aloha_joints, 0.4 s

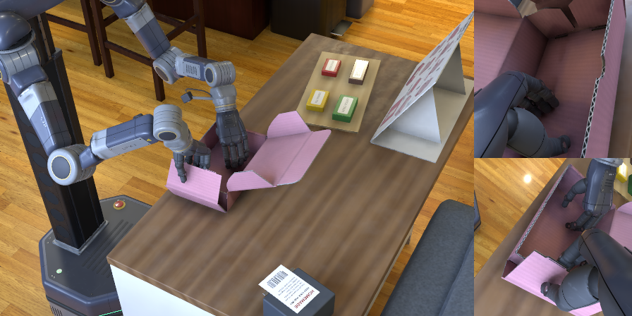R joints 22 54 -37 74 57 -107 -62, 520 -154 103, 0 -23 -97, 2 97 -23, 0, tips 15 35 124, 17 47 124, 5 48 124, -13 49 122, -28 52 110. L joints 10 32 -32 83 32 -76 -23, 532 31 18, 1 0 -100, -66 75 0, 41, tips 15 -19 125, 21 -75 126, 4 -75 125, -12 -75 122, -27 -77 109. Torso joints 606. Base. Camera 1286 -1171 1320, -38 63 -68, 87 48 -4
[0.170, 0.554, -0.558, 1.455, 0.554, -1.322, -0.408, 0.43, 0.015, -0.019, 0.125, 0.021, -0.075, 0.126, 0.004, -0.075, 0.125, -0.012, -0.075, 0.122, -0.027, -0.077, 0.109, 0.383, 0.946, -0.643, 1.285, 0.988, -1.876, -1.074, 0.00, 0.015, 0.035, 0.124, 0.017, 0.047, 0.124, 0.005, 0.048, 0.124, -0.013, 0.049, 0.122, -0.028, 0.052, 0.110, 0.606, 0.000, 0.000, 0.000]

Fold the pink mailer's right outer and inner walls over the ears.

[0.168, 0.541, -0.567, 1.421, 0.545, -1.303, -0.424, 0.27, 0.015, -0.025, 0.125, 0.021, -0.077, 0.126, 0.004, -0.075, 0.125, -0.012, -0.075, 0.122, -0.027, -0.077, 0.109, 0.382, 0.945, -0.639, 1.274, 0.990, -1.865, -1.076, 0.02, 0.015, 0.031, 0.124, 0.017, 0.049, 0.124, 0.005, 0.052, 0.125, -0.013, 0.053, 0.122, -0.028, 0.056, 0.110, 0.605, 0.000, 0.000, 0.000]
